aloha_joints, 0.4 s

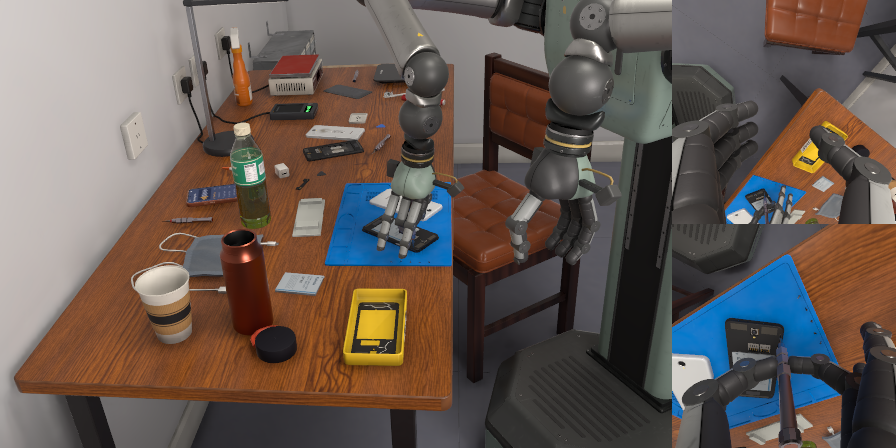R joints 106 19 -115 112 -71 4 147, 466 -94 58, 6 -9 -99, 83 55 0, 5, tips 0 -13 129, 23 81 144, 0 10 131, -23 81 144. L joints 139 55 -126 125 -76 15 -26, 472 292 216, 18 0 -98, 98 -2 18, 52, tips 0 36 145, 23 -34 146, 0 -34 146, -23 -34 146. Torso joints 630. Base. Camera 1056 971 770, -33 -80 -49, -90 42 -8
[2.426, 0.964, -2.201, 2.186, -1.318, 0.260, -0.449, 0.42, 0.000, 0.036, 0.145, 0.023, -0.034, 0.146, 0.000, -0.034, 0.146, -0.023, -0.034, 0.146, 1.858, 0.334, -2.014, 1.953, -1.244, 0.067, 2.563, 0.04, 0.000, -0.013, 0.129, 0.023, 0.081, 0.144, 0.000, 0.010, 0.131, -0.023, 0.081, 0.144, 0.630, 0.000, 0.000, 0.000]

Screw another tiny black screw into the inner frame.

[2.429, 0.963, -2.200, 2.185, -1.320, 0.264, -0.449, 0.41, 0.000, 0.036, 0.145, 0.023, -0.034, 0.146, 0.000, -0.034, 0.147, -0.023, -0.034, 0.147, 1.833, 0.328, -1.991, 1.908, -1.285, 0.107, 2.920, 0.00, 0.000, 0.009, 0.112, 0.023, 0.082, 0.144, 0.000, -0.023, 0.098, -0.023, 0.082, 0.144, 0.628, 0.000, 0.000, 0.000]
